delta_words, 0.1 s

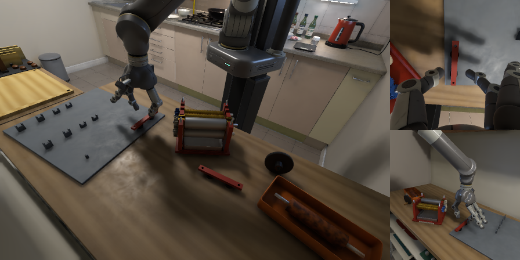R -168 400 581, -3 100 2, -88 -4 48, 50, tips 0 -38 176, 30 119 162, 0 35 178, -30 125 157. Base. Camera 480, 4 65 76, 100 -7 0

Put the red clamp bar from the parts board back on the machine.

R right 1 down 6 tipnear 1 open 1t500500500i500503497m500500500r500500500 B500500500
